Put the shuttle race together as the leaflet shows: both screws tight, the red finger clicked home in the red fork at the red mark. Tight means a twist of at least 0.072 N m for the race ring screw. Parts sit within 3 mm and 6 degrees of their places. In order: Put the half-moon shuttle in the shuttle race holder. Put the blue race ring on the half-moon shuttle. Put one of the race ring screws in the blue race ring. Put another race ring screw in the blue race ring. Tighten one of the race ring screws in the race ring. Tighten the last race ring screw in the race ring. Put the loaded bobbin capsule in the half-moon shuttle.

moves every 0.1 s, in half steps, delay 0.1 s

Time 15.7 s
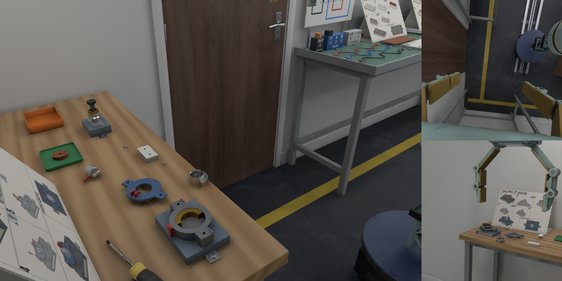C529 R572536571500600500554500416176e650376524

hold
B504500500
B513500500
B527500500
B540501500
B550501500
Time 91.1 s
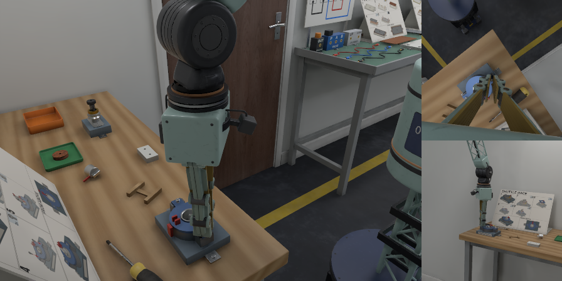C529 R492605364500600500475500403008e552424396

R502498500502584500500
R502498500502584500500
R502498500500586500500
R502498500500586500500
R502498500500586500500
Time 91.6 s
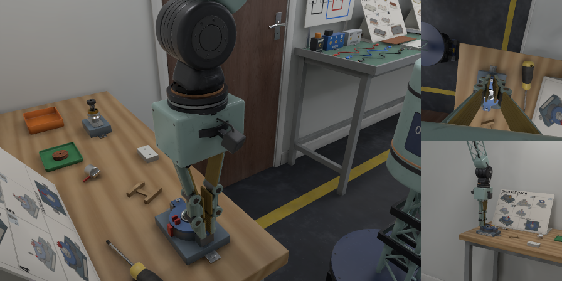C529 R492605364500600500414500449008e552424395

R500498500500586500500
R500498500498584500500
R500498500500584498500
R500498500500586500500
R500498500500586500500
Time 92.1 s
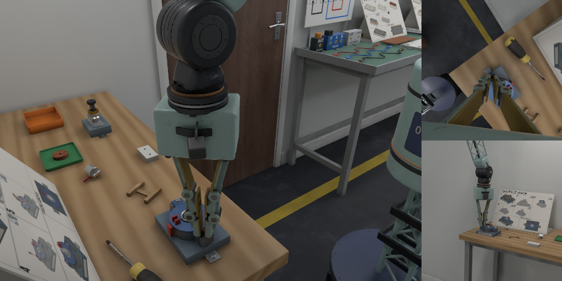C529 R492605364500600500403500523008e552424396

R500498500500586500500
R500498500500572500500
R500498500500540500500
hold
hold
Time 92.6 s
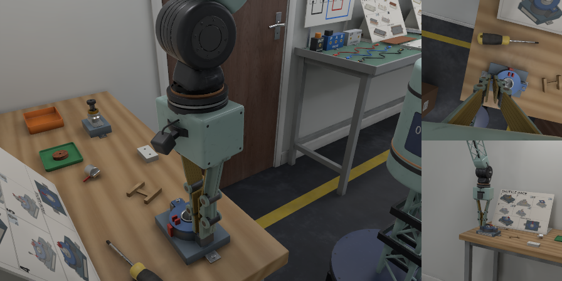C529 R493605364500600500436500577008e552424395

R500498500500500500506
hold
hold
hold
hold
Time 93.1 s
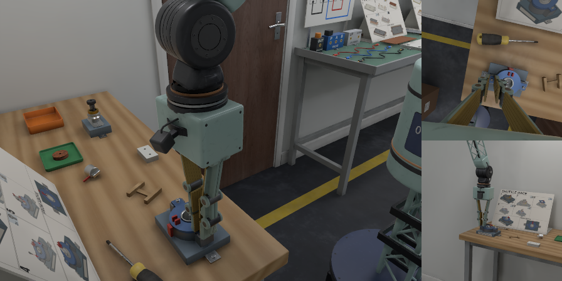C529 R492605364500600500437500577014e552424396

hold
R500500500500498500500
R500500500500472500500
R500500500500438500500
R500500500500418500500
R500500500500414500500
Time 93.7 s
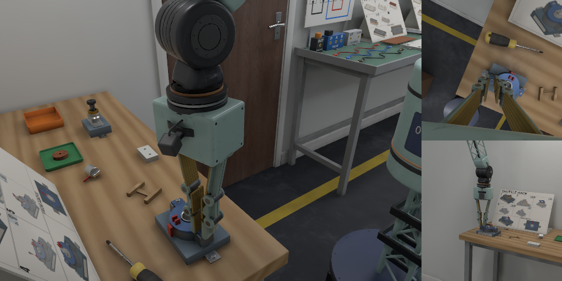C529 R492605364500600500417500556014e552424395

R500500500500414500500
R500500500500414500500
R500500502500414500500
R500500502500416500500
R500500500500416500500
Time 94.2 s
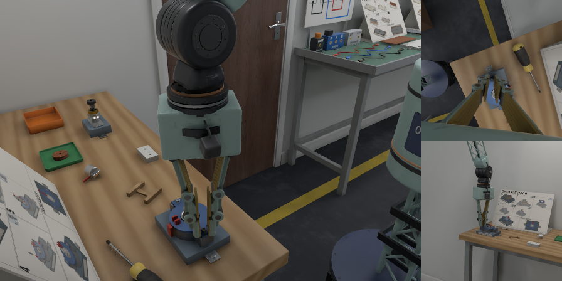C529 R492605364500600500402500482014e553424395

R500500500500414498500
R500500500500414498500
R500500500500416500500
R500500500498416500500
R500500500498414500500
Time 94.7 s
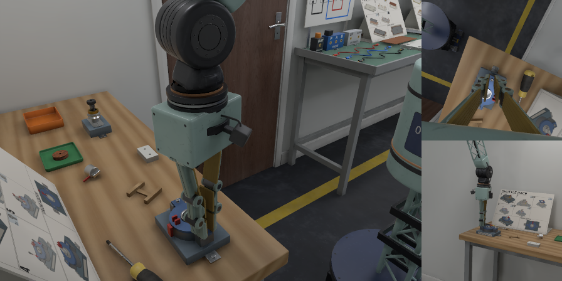C529 R493605364500600500441500419014e552424395

R500500500500414500500
R502500500500414500500
R500500500500414500500
R498500500500416500500
R500500498500416500500
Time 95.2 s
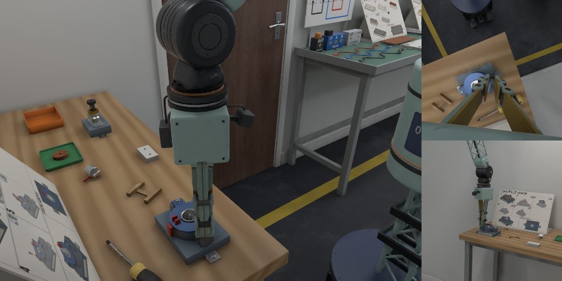C529 R492605364500600500515500401014e552424396

R500500500500414500500
R500500502500414500500
R500500500500414500500
R500500500500416500500
R500500500500414500500
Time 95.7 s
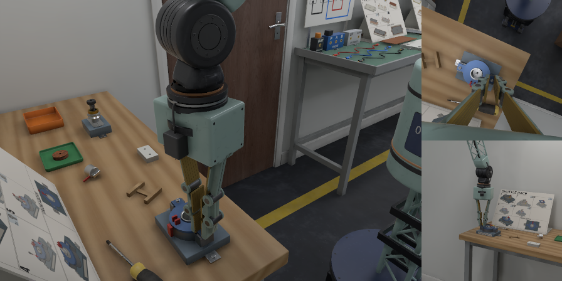C529 R492605364500600500580500440014e552424396

R500500500500414500500
R500500500500414500500
R500500500500416500500
R500500500500416500500
R500500500500414500500
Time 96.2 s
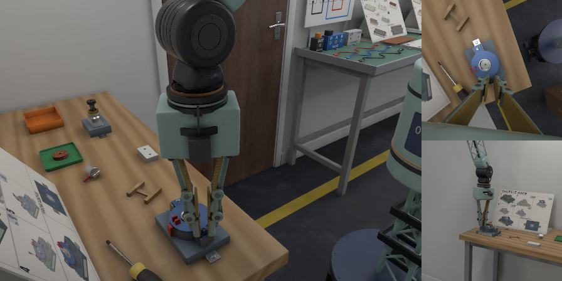C529 R492605364500600500599500513014e552424396

R500500500500414500500
R500500500500416500500
R500500500500416500500
R500500500500414500500
R500500500500414500500
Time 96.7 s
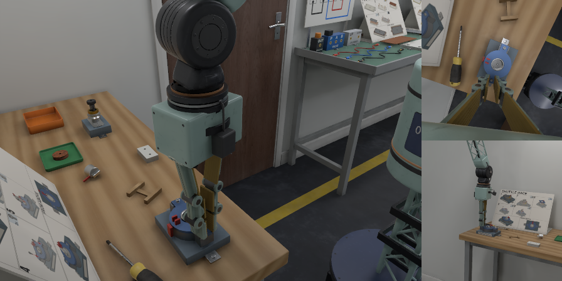C529 R492605364500600500562500578014e552424395

R500500500500414500500
R500500500500414500500
R500500500500416498500
R500500500500422498500
R500502500498448500500
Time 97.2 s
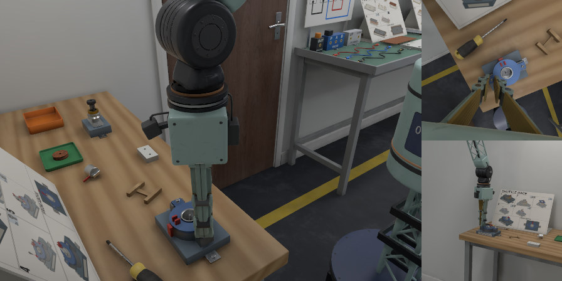C529 R492605364500600501490500600014e553424395

hold
R500500500500498500500
R500500500500502500493
hold
hold
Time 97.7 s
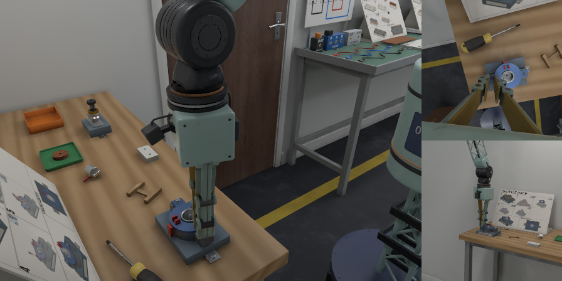C529 R493605364500600500475500597011e552424396

hold
R500500500500506500500
R500500500502534500497
R500500500502566500500
R500500502500582500500
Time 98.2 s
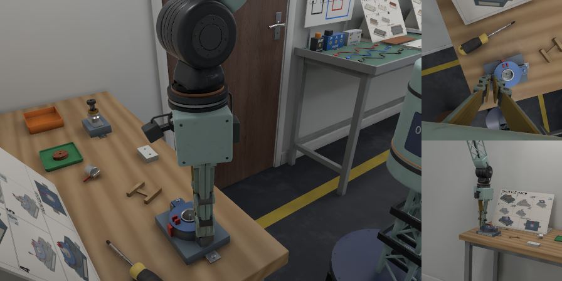C529 R493605363500600500491500600007e553424395

R500500502498586500500
R500500502500586500500
R500500502500586500500
R500500502502586500500
R500500502500586500500
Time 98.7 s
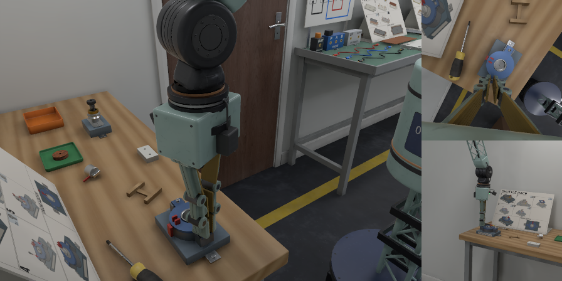C529 R493605363500600500563500578007e553424396

R500500502500584500500
R500500502500586500500
R500500502502586498500
R500500502502586498500
R500500504500586500500
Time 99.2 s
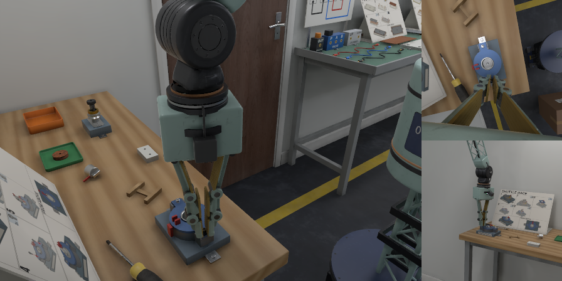C529 R492605363500600500599500512007e552424395

R500500504500586500500
R500500504500584500500
R502500502502584500500
R502500502502584500500
R502500502502586500500
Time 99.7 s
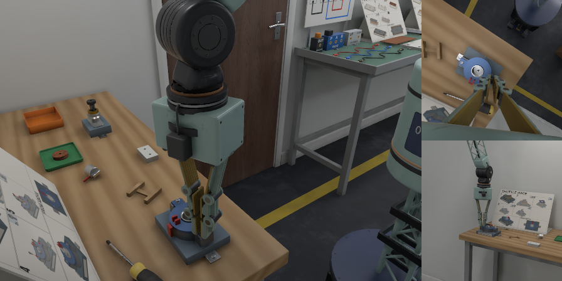C529 R492605363500600500580500439007e552424396

R502500502500586500500
R502500502500586500500
R502500502500586498500
R502500502500586498500
R502500502500586498500
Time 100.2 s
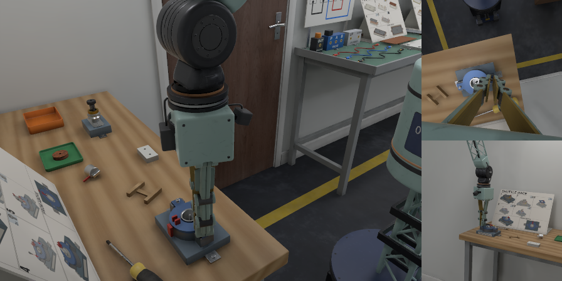C529 R492605363500600500515500401007e552424396

R502500502500586500500
R502500502502586500500
R502500502502584498500
R502500500500584498500
R502500502498584500500
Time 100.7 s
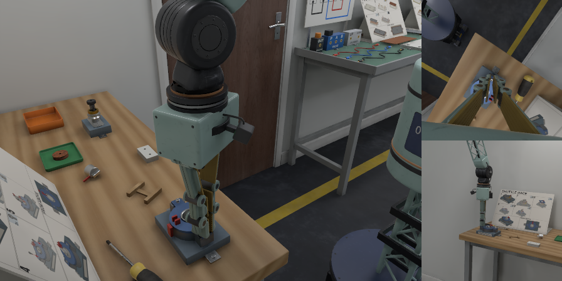C529 R492605364500600500441500419007e552424395

R502500500500586500500
R502500500500586500500
R502500500500586498500
R502500500500586500500
R500500500500586498500
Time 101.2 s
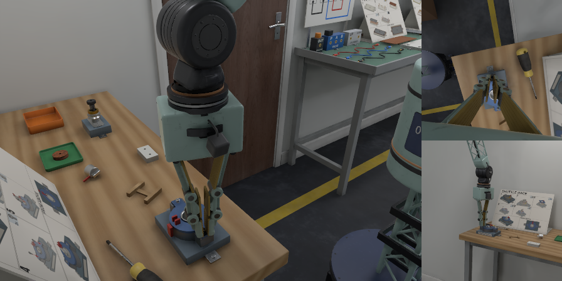C529 R492605364500600500401500483007e552424396

R500500500500584500500
R500500500500584500500
R500500500500586500500
R500500500500586500500
R500500500500574500500
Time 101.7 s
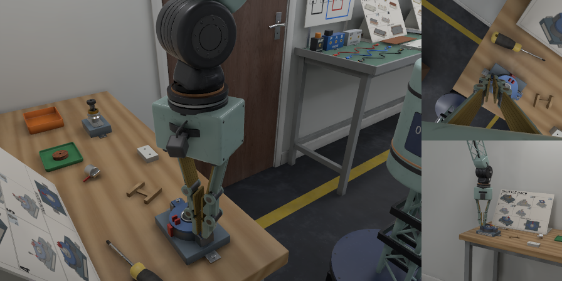C529 R493605364500600500418500557007e552424396

R500500500500544500500
hold
hold
R500500500500500500506
hold
hold
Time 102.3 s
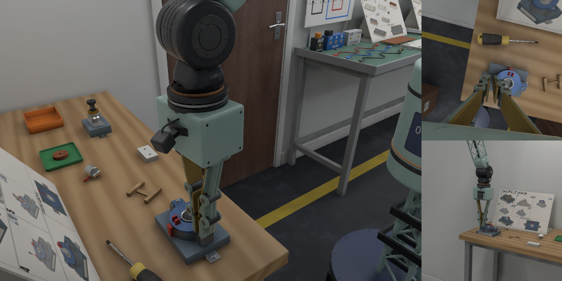C529 R493605364500600500436500577007e552424396

hold
hold
hold
R500500500500498500500
R500500500500474500500
R500500500500442500500
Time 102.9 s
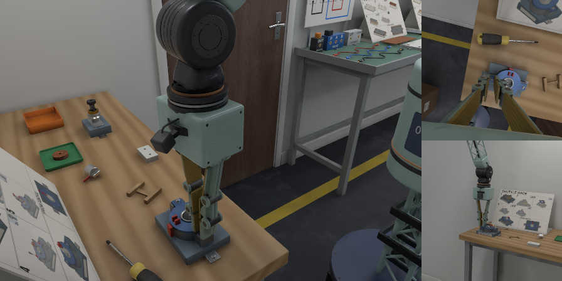C529 R493605364500600500436500577013e552424396

R500500500500420500500
R500500500500414500500
R500500500500414500500
R500500500500416500500
R500500500500416500500
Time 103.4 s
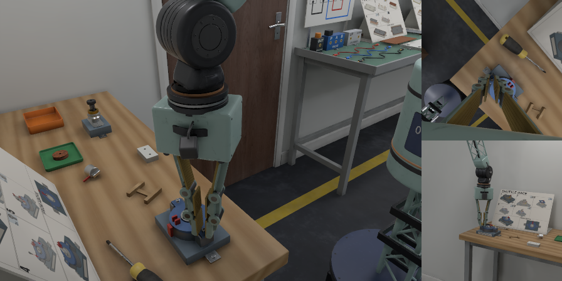C529 R493605364500600500402500522013e552424396

R500500500500416500500
R500500500500414500500
R500500500500414500500
R500500500500414500500
R500500500500416500500
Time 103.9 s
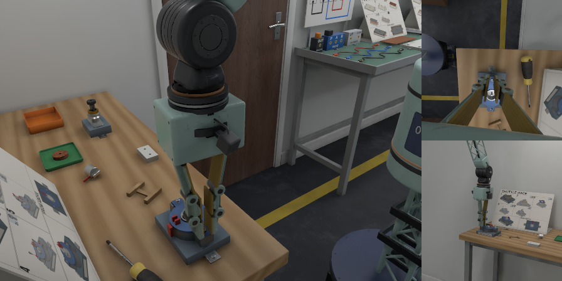C529 R493605364500600500415500448013e552424395

R500500500500416500500
R500500500500414500500
R500500500500414500500
R500500502500414498500
R500500502500416498500
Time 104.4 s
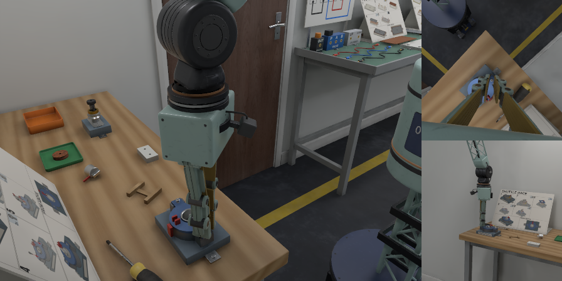C529 R493605364500600500475500403013e553424396

R500500500500416500500
R500500500500414500500
R500500500500414500500
R500500500500414500500
R500500500500416500500
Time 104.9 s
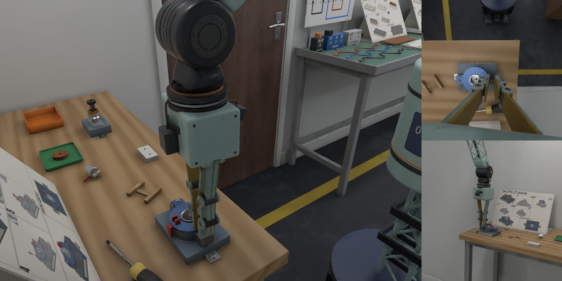C529 R492605364500600500550500413013e552424396

R500500500500416500500
R500500500500414500500
R500500500500414500500
R500500500500416500500
R500500500500416500500
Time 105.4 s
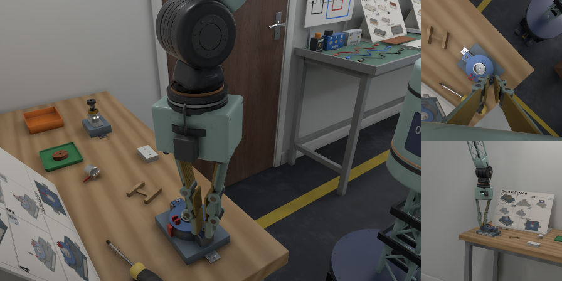C529 R493605364500600500596500473013e552424395

R500500500498414500500
R500500500498414500500
R500500500500414500500
R500500500500416500500
R500500500500416500500
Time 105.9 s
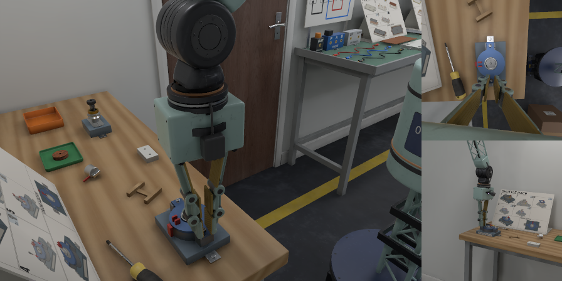C529 R493605364500600500588500548013e552424396

R500500500500416500500
R500500500500414500500
R500500500500414500500
R500500500500416500500
R500500500500416500500
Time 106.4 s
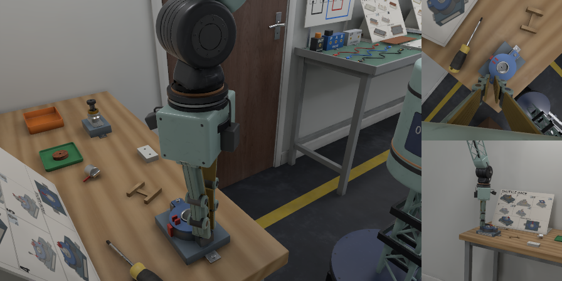C529 R493605364500600500530500595013e552424396

R500500500500418500500
R500500500500446500500
R500500500500478500500
hold
R500500500500500500494
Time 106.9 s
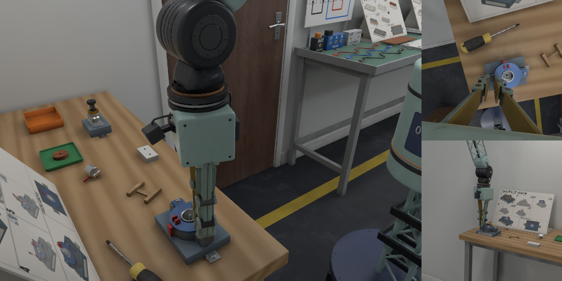C529 R493605364500600500475500597013e553424395

hold
R500500500
hold
R500500502500502500497
hold
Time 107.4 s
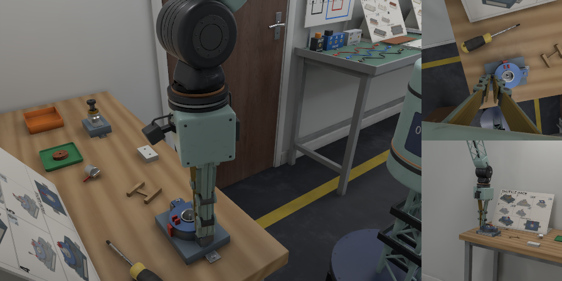C529 R493605364500600500475500597008e553424395

R500500502500504500500
R500500502500530500500
R500500502500562500500
R500500502500582500500
R500500502500588500500
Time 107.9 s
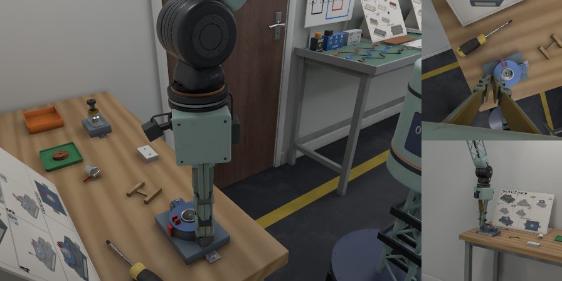C529 R493605363500600500496500600007e553424396

R500500502500588500500
R500500502500588500500
R500500502502586500500
R500500502502586498500
R500500502500586498500
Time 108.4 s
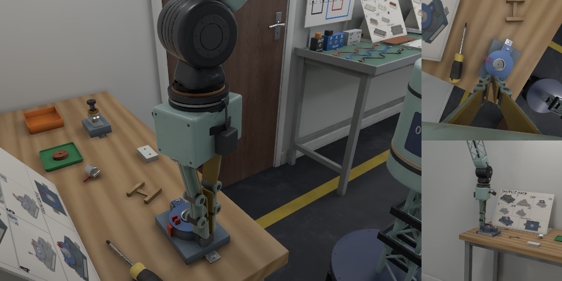C529 R493605363500600500567500574007e553424395

R500500504500588500500
R500500504500588500500
R500500504502586500500
R500500504502586500500
R502500502502586500500
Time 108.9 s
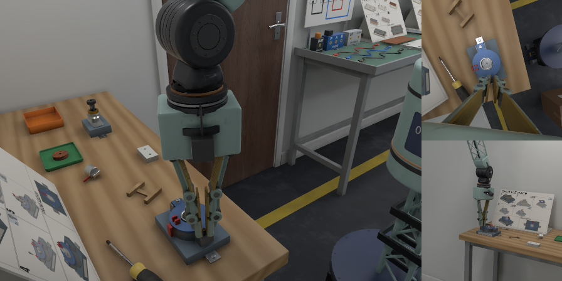C529 R492605363500600499600500506007e552424396

R502500504500586500500
R502500504500588500500
R502500504502588498500
R502500504502586498500
R502500502502586498500
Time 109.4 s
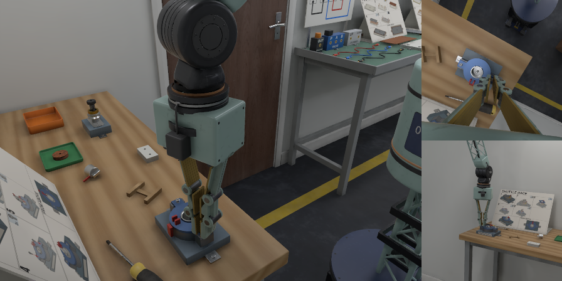C529 R492605363500600500575500434007e552424396

R502500502500586500500
R502500502500586500500
R502500502500586500500
R502500502502588498500
R502500502502588498500
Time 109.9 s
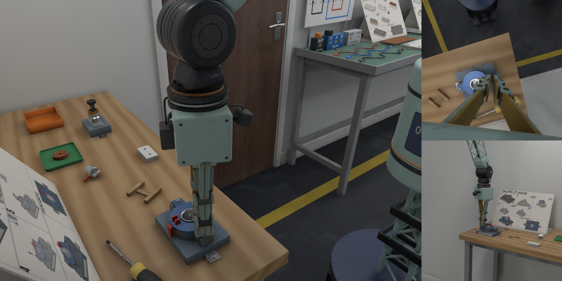C529 R492605363499600500509500400007e552424396

R502500502500586500500
R502500502500586500500
R502500502500586500500
R502500502500588498500
R502500500500586500500
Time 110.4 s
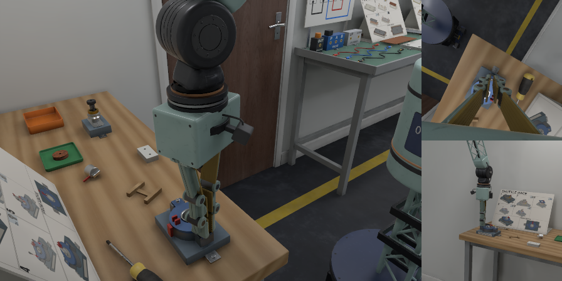C529 R492605364500600500437500423007e552424396

R502500500500586500500
R502500500500586500500
R502500500500586498500
R502500500500586498500
R502500500500586500500
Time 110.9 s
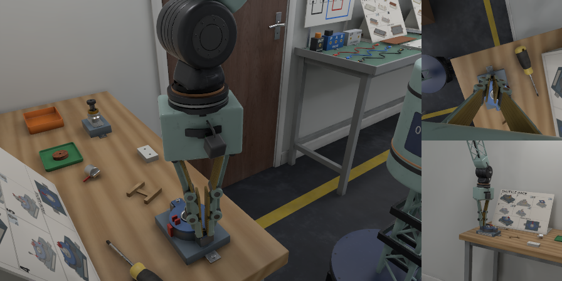C529 R492605364500600500401500489007e552424396

R500500500500586500500
R500500500500586500500
R500500500500586500500
R500500500500578500500
R500498500500546500500
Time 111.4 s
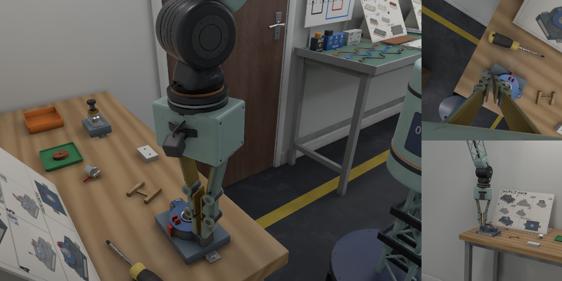C529 R493605364500600500422500562007e552424395

R500498500500516500500
R500498500500502500500
hold
hold
hold
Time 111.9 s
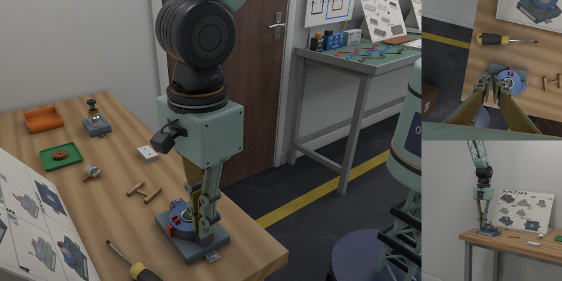C529 R493605364500600500437500577007e552424395

hold
hold
hold
R500496502500500500506
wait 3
R500500500
hold
